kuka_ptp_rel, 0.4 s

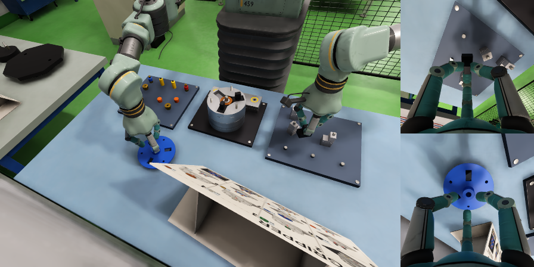R joints 88 11 -95 33 -119 103 51, 678 -175 62, 0 0 -100, -49 87 0, 39, tips 0 -28 147, 24 14 147, -24 14 147. L joints 97 48 -100 106 -118 101 -93, 485 254 95, 0 0 -100, -49 -87 0, 9, tips 0 13 146, 12 -7 146, -9 -5 145. Torso joints 371. Base. Camera 937 171 590, -52 -32 -79, -41 91 -10

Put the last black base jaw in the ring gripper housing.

R: PTP_REL {A1 0.01, A2 0.03, A3 0.00, A4 0.08, A5 -0.01, A6 0.00, A7 0.05}
R: GRIP(39.9)
L: PTP_REL {A1 -0.93, A2 -4.45, A3 4.49, A4 1.66, A5 -1.49, A6 4.68, A7 20.10}
L: GRIP(0.0)
